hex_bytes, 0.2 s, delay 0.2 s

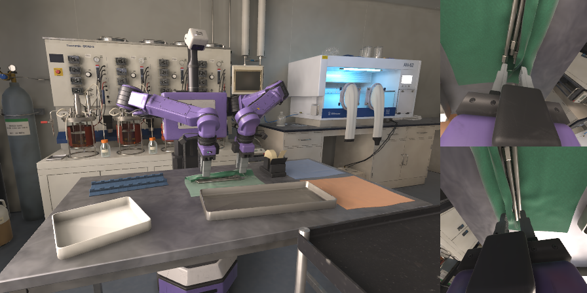R -59 280 895, -8 96 25, 27 27 -92, 28. L 86 280 937, -7 96 25, -27 -26 92, 28. Base. Camera 330, 0 20 98, 100 0 0

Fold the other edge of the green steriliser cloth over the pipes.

7FF81F7F17A37F08049517FF7EA7F28667F880094E800800800
